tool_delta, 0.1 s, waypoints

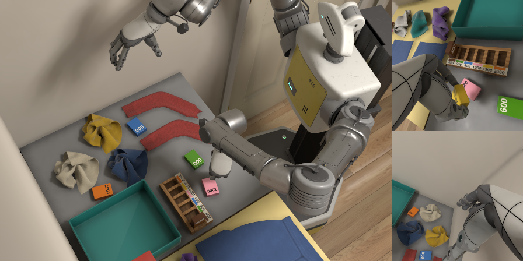R -104 1021 857, 0 100 0, -94 0 -34, 104, tips 9 -10 133, 25 112 135, 7 113 135, -11 113 131. L 143 1381 707, 3 94 34, 16 -34 93, 25, tips 14 -20 134, 16 -75 136, 7 -48 71, -11 -45 63. Base. Camera 1504, 5 85 52, 100 -6 0

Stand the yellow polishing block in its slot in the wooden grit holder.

R500500500500500500500 L521490489499515521484t500494500i500506499m500500500r500500500 B499500500
